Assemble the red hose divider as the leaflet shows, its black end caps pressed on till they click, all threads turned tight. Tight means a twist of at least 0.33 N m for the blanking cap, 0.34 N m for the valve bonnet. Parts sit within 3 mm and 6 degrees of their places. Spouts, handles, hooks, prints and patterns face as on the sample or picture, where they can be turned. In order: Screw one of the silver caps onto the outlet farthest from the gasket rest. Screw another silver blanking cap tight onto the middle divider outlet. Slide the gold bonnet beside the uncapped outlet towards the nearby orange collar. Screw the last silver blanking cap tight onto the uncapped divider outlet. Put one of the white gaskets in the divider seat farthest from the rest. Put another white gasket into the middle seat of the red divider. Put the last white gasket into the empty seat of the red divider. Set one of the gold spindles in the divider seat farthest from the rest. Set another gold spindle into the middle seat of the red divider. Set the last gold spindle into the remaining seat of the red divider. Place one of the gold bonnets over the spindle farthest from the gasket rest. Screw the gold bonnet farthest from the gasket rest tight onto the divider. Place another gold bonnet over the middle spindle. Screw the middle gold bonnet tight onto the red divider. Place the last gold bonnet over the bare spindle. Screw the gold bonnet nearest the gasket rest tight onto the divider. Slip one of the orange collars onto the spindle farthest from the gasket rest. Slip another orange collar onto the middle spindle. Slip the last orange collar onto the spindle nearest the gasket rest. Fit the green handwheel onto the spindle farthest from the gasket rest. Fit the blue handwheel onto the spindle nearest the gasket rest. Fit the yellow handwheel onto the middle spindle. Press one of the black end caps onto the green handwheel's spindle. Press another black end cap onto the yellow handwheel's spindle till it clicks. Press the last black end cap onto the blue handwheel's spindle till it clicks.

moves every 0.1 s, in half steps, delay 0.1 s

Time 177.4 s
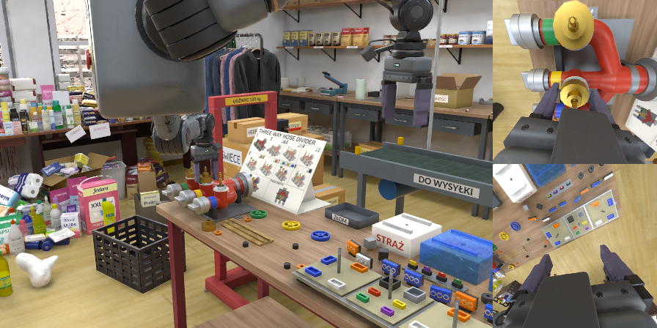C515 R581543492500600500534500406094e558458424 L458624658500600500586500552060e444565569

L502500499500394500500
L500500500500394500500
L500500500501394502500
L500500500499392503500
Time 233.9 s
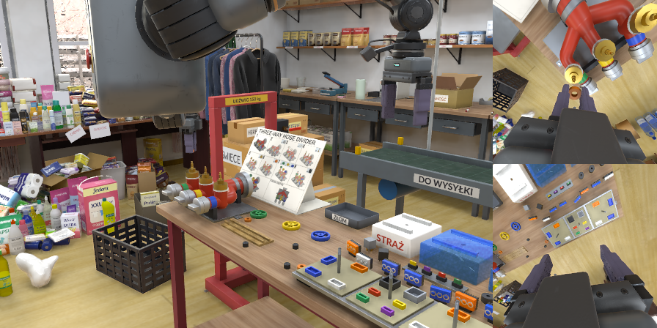C515 R581543492500600500534500406094e558457423 L443601678500600499476499403023e439549589

hold
hold
hold
L502512499
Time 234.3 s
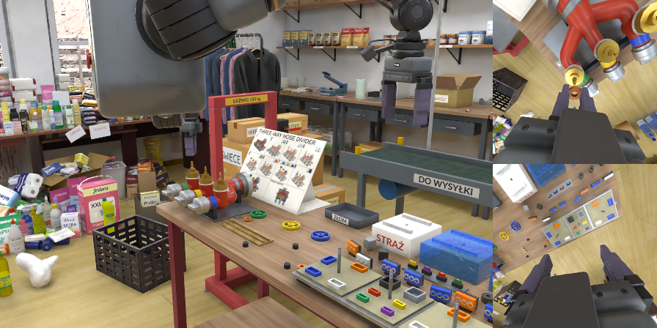C515 R581543492500600500534500406094e558457423 L443604678500600499477499403023e439549589

L503524501
L503532501
L503538501
L502540499
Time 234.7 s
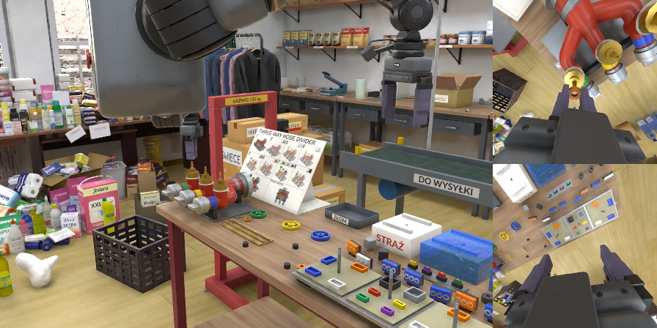C515 R581543492500600500534500406094e558457423 L444608678500600499477499403023e438548590

L500536500
L500528500
L500520500
L500510500
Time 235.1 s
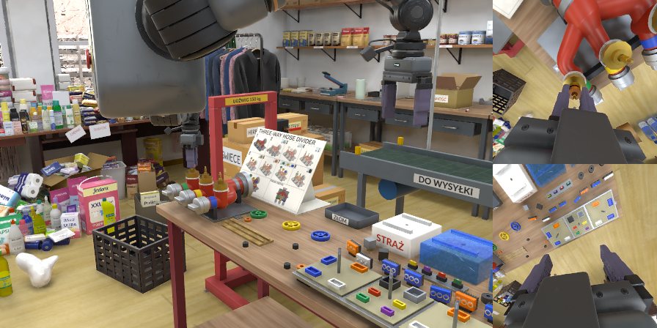C515 R581543492500600500534500406094e558457423 L444616678500600499477499403023e437547591

hold
hold
L500502500500500500511
hold
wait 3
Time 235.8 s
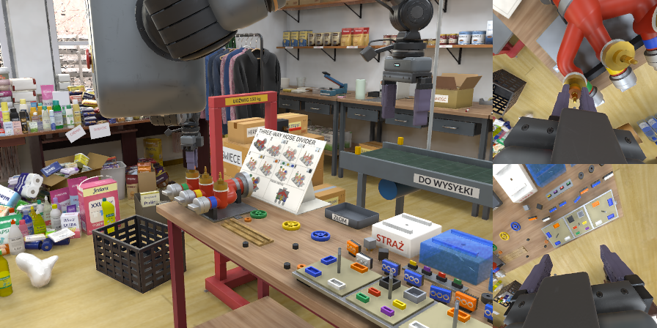C515 R581543492500600500534500406094e558457423 L444617678500600499477500403023e437547591

hold
L500492500
L500480500
L500460500
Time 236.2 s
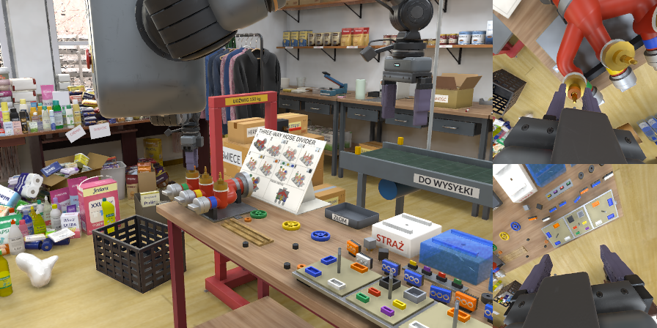C515 R581543492500600500534500406094e558457423 L444617678500600500477500403034e437547590

L502434499
L513422485
L529422459
L543448430
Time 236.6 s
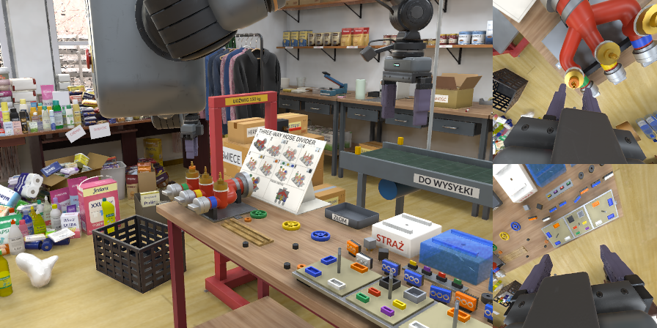C515 R581543492500600500534500406094e558457424 L445603677500600500477500403034e440550588

L556486410
L563516402498502501504
L564526399
L564528399
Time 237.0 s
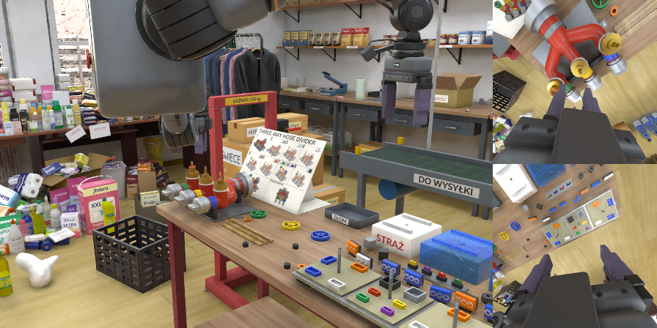C515 R581543492500600500534500406094e558457424 L456598659500600500476500403034e450562573

L565528401e517538407
L565528401e510532408
L563528402
L563526402
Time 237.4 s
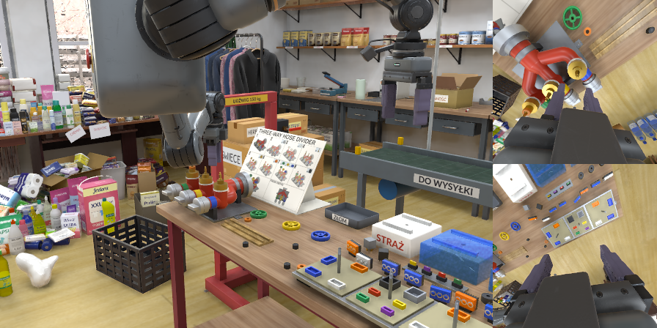C515 R581543492500600500534500406094e558457424 L471604637500600500476500403038e455570552

L563526402
L563526402
L563526402
L561526403
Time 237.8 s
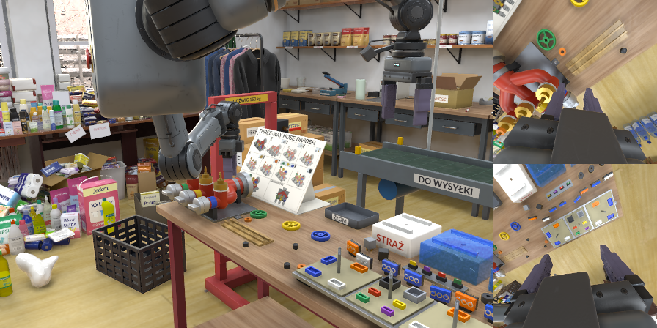C515 R581543492500600500534500406094e558457424 L485610615500600500476500403038e454574534

L561526403
L563526402500504500500
L564526404500508500500
L562526405499512498500
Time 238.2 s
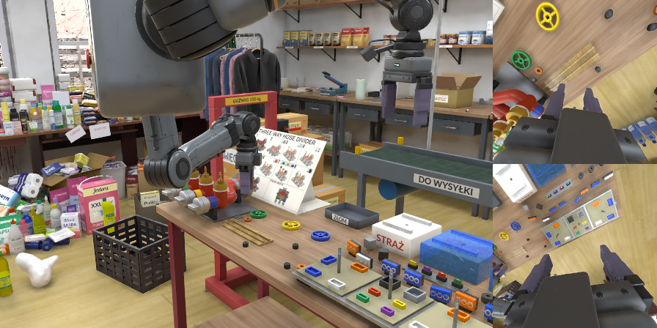C515 R581543492500600500534500406094e558457424 L499615593499600500475500403038e447575522

L563526402499514498500
L563526402500514500500
L564526404500514500500
L563524407497514499500
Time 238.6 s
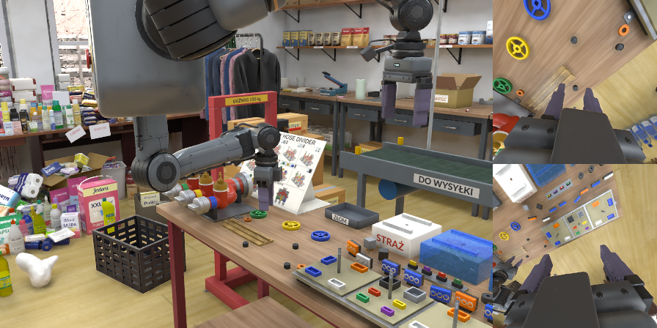C515 R581543492500600500534500406094e558457424 L513621570500600501466500406038e441575519

L564526404497514499500
L563532407500516500500
L558544414500516500500
L546558431499512498500
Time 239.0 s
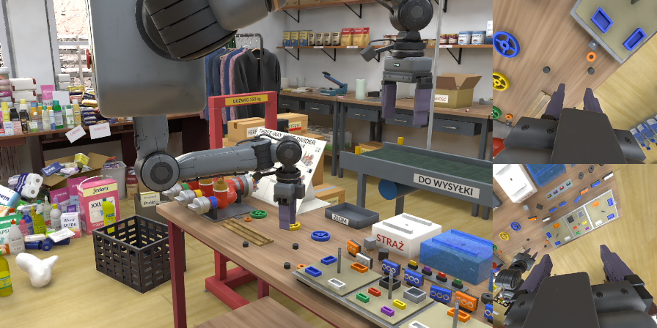C515 R581543492500600500534500406094e558457424 L527627549499600500455500410038e442576523

L530570456499510498500
L515566481500508500500
L505546497500504500500
L502524504499502498500
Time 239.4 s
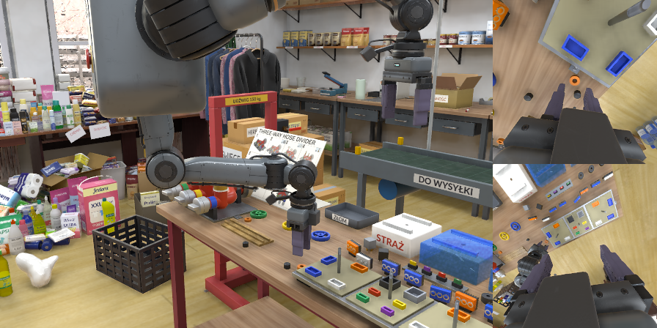C515 R581543492500600500534500406094e558457424 L534642537499600500448500414038e446575530

L499510503
hold
hold
L500508500
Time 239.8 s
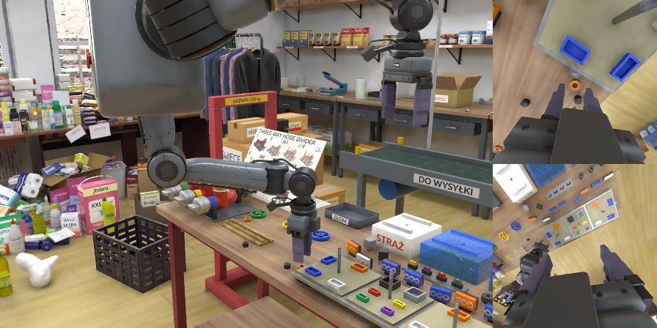C515 R581543492500600500534500406094e558457424 L534645538500600500448500415038e446575531

L500518500
L500526500
L500530500
L500526500
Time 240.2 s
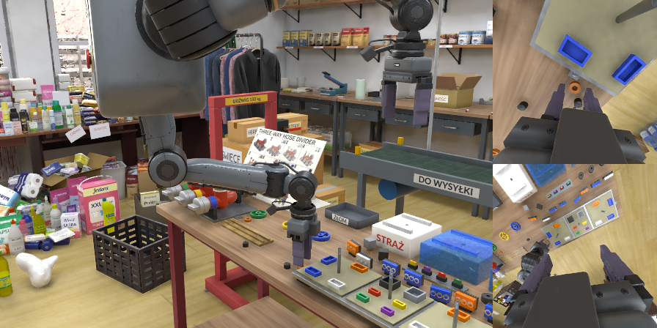C515 R581543492500600500534500406094e558457423 L534648537500600500448500415038e447575532

L500518500
L500508500
hold
L500500500500500500462
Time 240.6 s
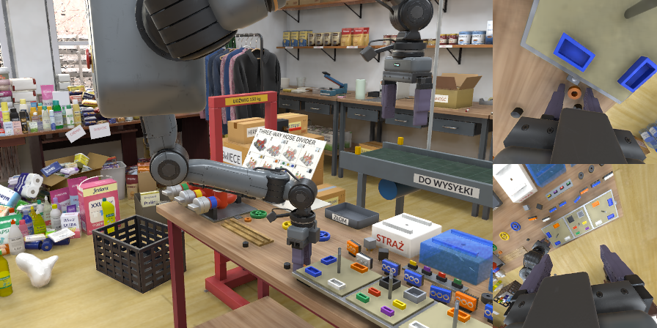C515 R581543492500600500534500406094e558457423 L534653537500600500448500415038e448575534

hold
hold
hold
hold
hold
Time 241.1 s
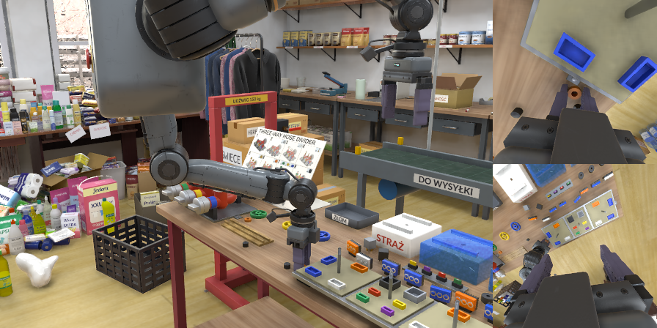C515 R581543492500600500534500406094e558457423 L534653537500600500448500415024e448575534

hold
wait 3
L499488503
L495474509
L482462527
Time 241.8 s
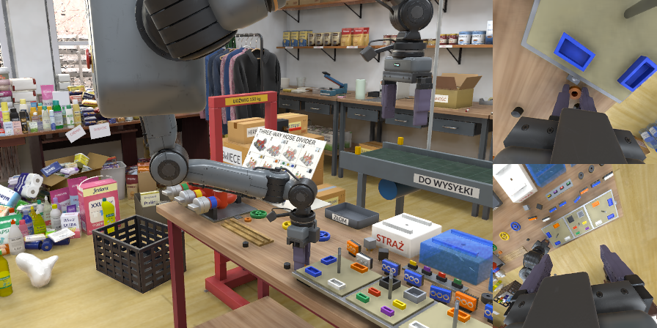C515 R581543492500600500534500406094e558457423 L534652538500600500448500415023e447575534

L468454549
L454454574500494500500
L444456590500486500500
L439458594501478502500
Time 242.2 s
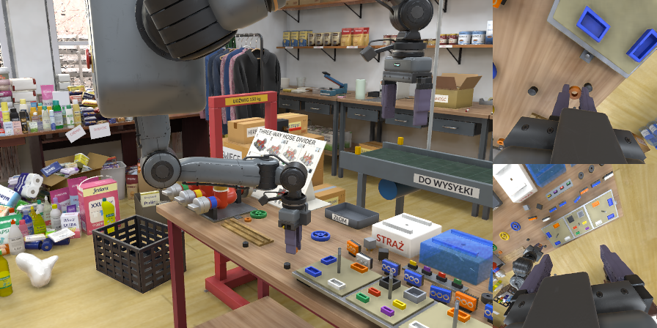C515 R581543492500600500534500406094e558457423 L528642548500600500449500414023e441576530

L441458594501474502500
L442458595500472500500
L440458596500470500500
L440460596501470502500
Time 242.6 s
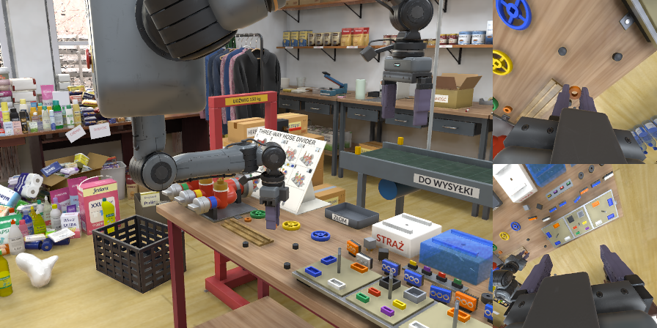C515 R581543492500600500534500406094e558457423 L514632569500600499466500406023e439576522

L442458595501470502500
L444458594501472502500
L443458597503472501500
L444456599503470501500
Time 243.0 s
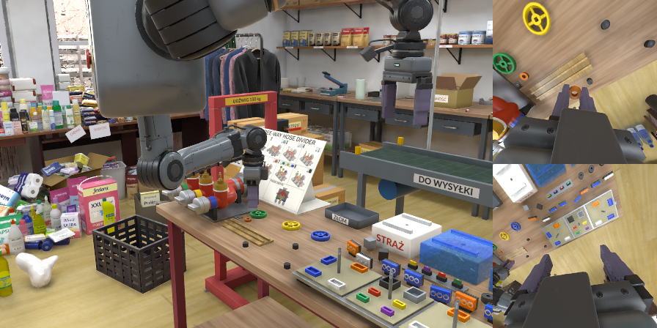C515 R581543492500600500534500406094e558457423 L500623590500600499488499401023e445575522

L443458597500470500500
L442458595500472500500
L440458596501472502500
L440458596501470502500
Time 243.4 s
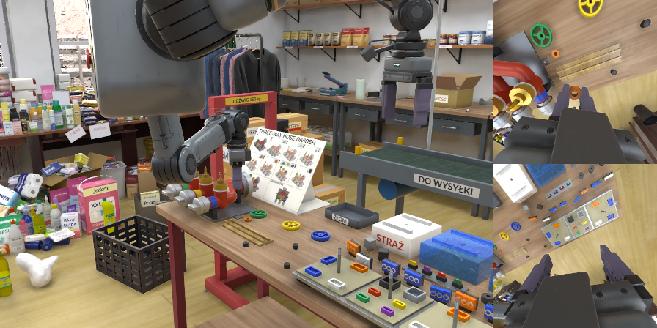C515 R582543492500600500534500406094e558457423 L487614612500600500511500401023e452575532

L442458595500470500500
L442458595500472500500
L440458596503472501500
L440460596503474501500
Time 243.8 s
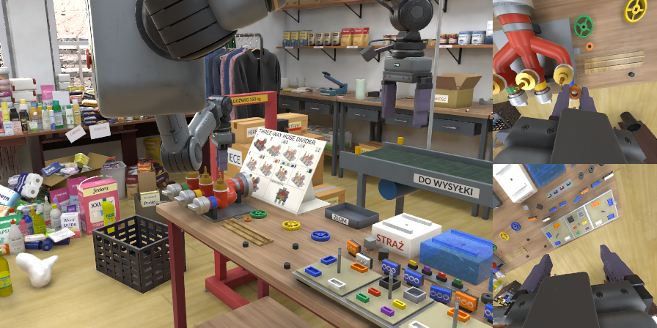C515 R582543492500600500534500406094e558457423 L474604634500600499533499406023e454571549

L440466592500478500500
L449490578500488500500
L461518561
L478530533
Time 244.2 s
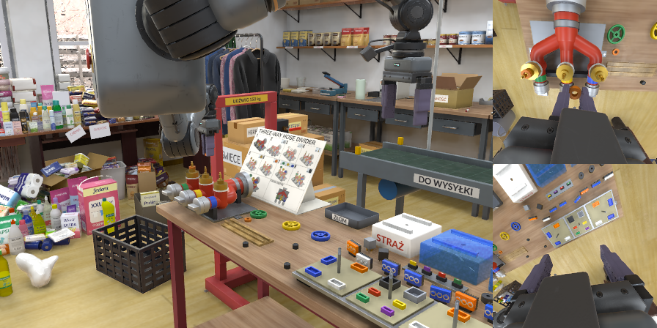C515 R581543492500600500534500406094e558457423 L461598654500600499547499412023e450565567

L495528512
L502520499
L501508497
hold
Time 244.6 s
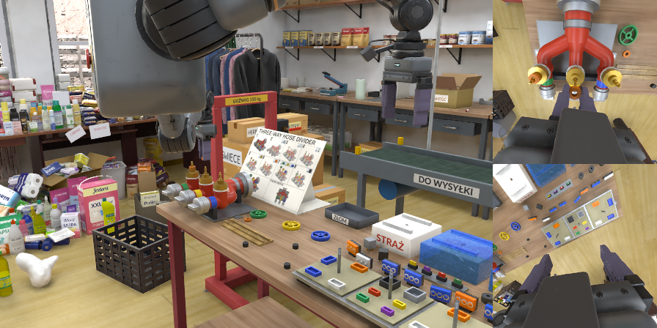C515 R582543492500600500534500406094e558457423 L458604658500600500547500412023e448563570

hold
L500512500
L500524500498500501500
L502534499
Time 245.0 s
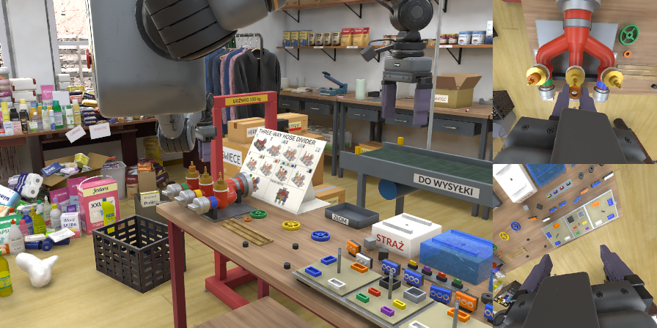C515 R581543492500600500534500406094e558457423 L458606658500600499547500412023e447564570

L502538499
L500538500
L500534500
L500528500
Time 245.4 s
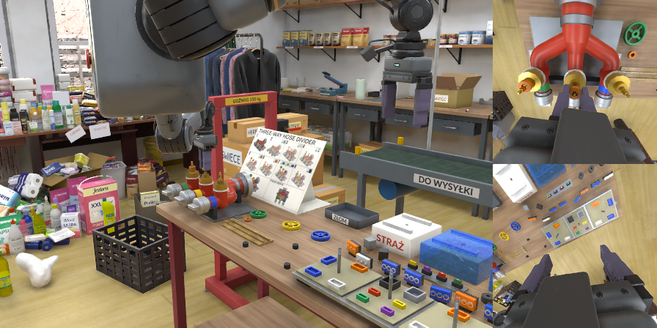C515 R581543492500600500534500406094e558457423 L458614658499600499547499412023e446564570

L500522500
hold
L500502500
hold
hold
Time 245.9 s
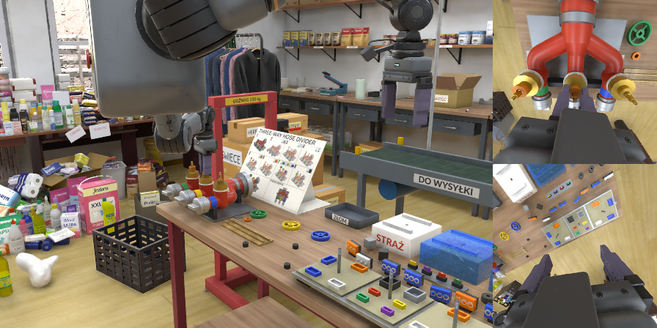C515 R581543492500600500534500406094e558457423 L458617658499600499547500412023e445564570

L500502500500500500511
hold
hold
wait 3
L500492500
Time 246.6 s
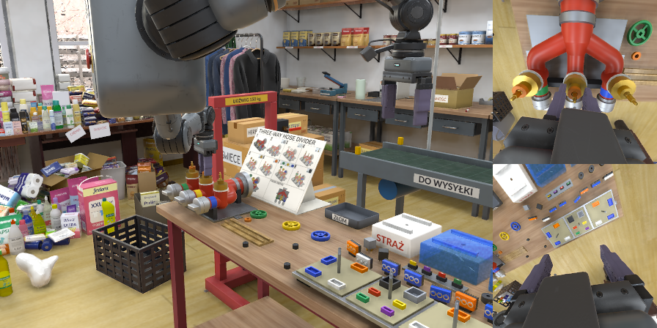C515 R581543492500600500534500406094e558457423 L458618658499600499547500412034e445564570

L500482500
L504464498
L506440495
L526438480500498500500
